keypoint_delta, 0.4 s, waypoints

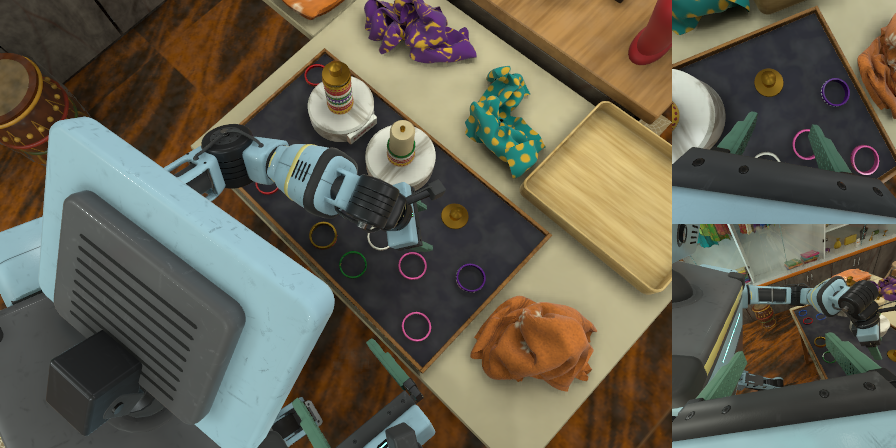R -54 648 -10, -57 40 72, 79 3 61, 110. L 89 916 269, 46 89 4, 8 1 -100, 72. Base. Camera 1004, -8 95 29, 100 9 0

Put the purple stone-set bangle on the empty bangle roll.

L597533424488497480522496480
